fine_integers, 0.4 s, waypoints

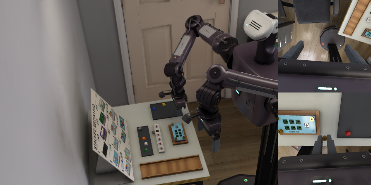R 298 -335 76, 0 0 -100, -12 -99 0, 11. L 403 192 442, 0 0 -100, 0 -100 0, 110. Base. Camera 877 1077 1532, -20 -74 -65, -94 33 -9
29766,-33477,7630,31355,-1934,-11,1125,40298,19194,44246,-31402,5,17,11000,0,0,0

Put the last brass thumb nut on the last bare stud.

30990,-29996,6884,30999,5041,-55,803,40296,19231,44236,-31411,4,36,11000,5,1,0
